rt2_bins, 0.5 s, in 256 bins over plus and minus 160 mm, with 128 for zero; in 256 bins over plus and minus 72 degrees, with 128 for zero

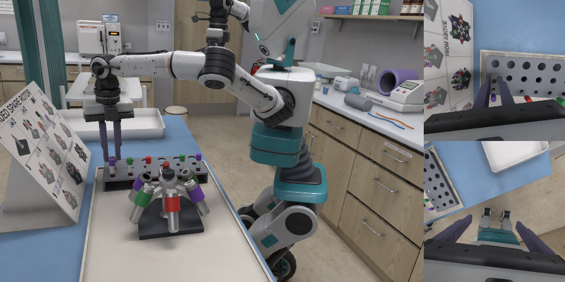R 299 57 281, 0 0 -100, 0 -100 0, 128. L 491 479 88, -1 0 -100, -74 -67 0, 22. Base. Camera 13 1221 486, 22 -90 -37, -96 -26 6

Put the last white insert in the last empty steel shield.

0 128 128 128 128 128 128 0 128 128 137 128 128 128 255 128 128 128
